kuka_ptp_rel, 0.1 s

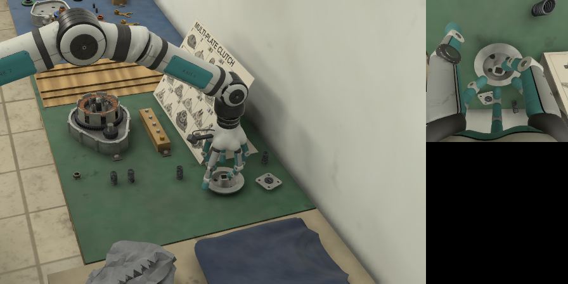R joints 2 66 57 0 58 -37, 761 -17 865, 0 0 -100, 82 57 0, 95, tips 0 -93 146, 26 -8 146, 22 30 147, -22 30 146, -26 -9 146. Torso joints 724. Base. Camera 200 -1163 1859, 34 74 -58, 92 -38 6

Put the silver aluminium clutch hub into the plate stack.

PTP_REL {A1 -0.17, A2 0.48, A3 0.01, A4 -0.57, A5 -0.74, A6 0.97}
